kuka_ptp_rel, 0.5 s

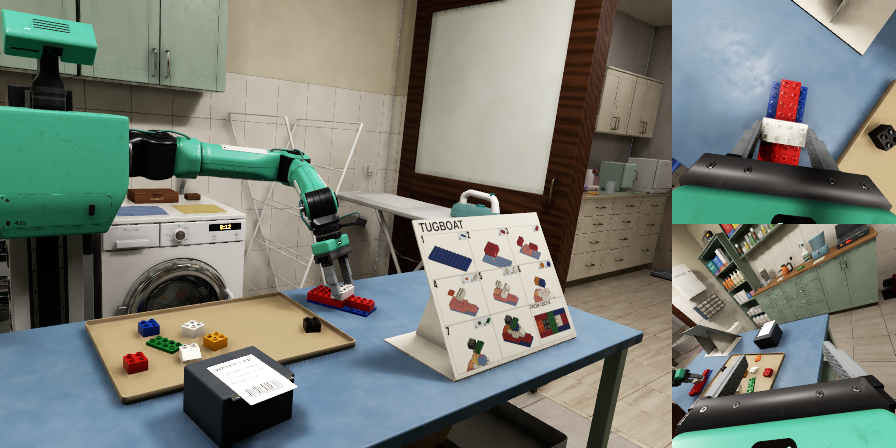R joints 40 65 -38 135 36 -43 -116, 568 -210 228, 83 48 -27, 39 -86 -33, 110. L joints 75 80 -83 105 -113 70 55, 566 539 48, 33 17 -93, 43 -90 -1, 63. Torso joints 590. Base. Camera 1438 -189 431, -77 61 -20, 61 79 8

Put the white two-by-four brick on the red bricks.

L: PTP_REL {A1 -0.36, A2 0.75, A3 -0.04, A4 1.62, A5 -2.55, A6 -1.08, A7 1.77}
L: GRIP(52.7)
